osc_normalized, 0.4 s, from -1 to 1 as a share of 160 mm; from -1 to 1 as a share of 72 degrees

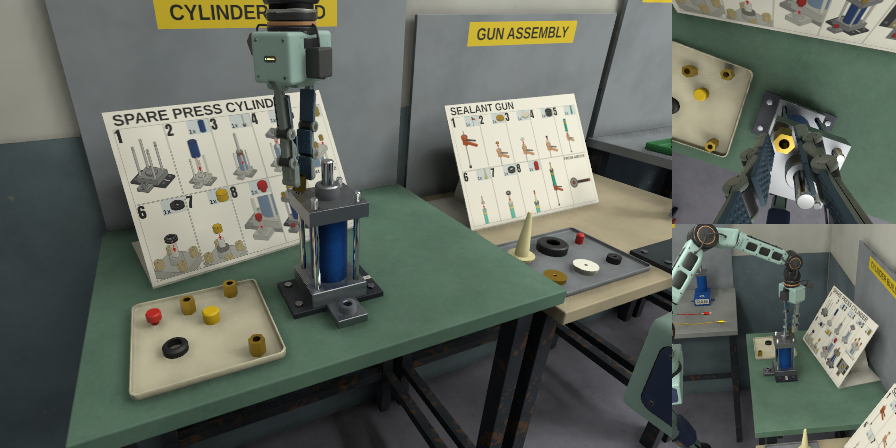R 543 241 206, 0 0 -100, 52 -85 0, 25. Base. Camera -9 458 400, 80 -40 -44, -45 -89 -1

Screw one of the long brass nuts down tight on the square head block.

[-0.006, -0.001, 0.085, 0.000, 0.000, 0.325, 0.63, 0.000, 0.000, 0.000]
